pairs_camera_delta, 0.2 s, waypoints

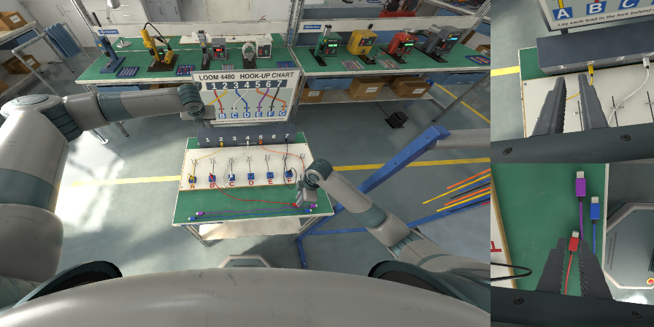R 257 177 784, 0 58 81, -12 81 -58, 19. L -188 -184 785, -3 9 100, 100 -6 4, 19. Base. Head 0 54. Camera 1595, 0 -58 -82

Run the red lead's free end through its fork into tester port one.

R: position x=+0 y=+16 z=+13 | L: position x=+0 y=+0 z=+0 rotation rx=+0.6 ry=+0.0 rz=-0.6 | base forward=+0 left=+0 turn_left=+0.0 | head pan=-0.1 tilt=+0.0
